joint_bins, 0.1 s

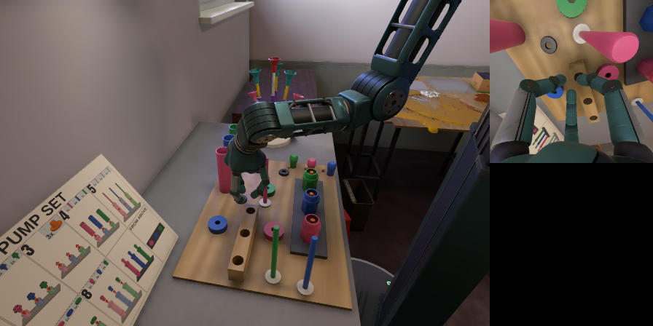R joints -50 11 82 -40 -86 -101, 376 245 98, 0 -1 -100, -87 49 -1, 21, tips 0 -19 153, 17 10 153, -16 9 153. Torso joints 840. Base. Camera 99 685 549, 44 -70 -56, -85 -52 -2

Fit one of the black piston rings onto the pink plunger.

126 126 131 130 133 119 37 128 128 128 128 128 128 128 128 128 128 128 128 128
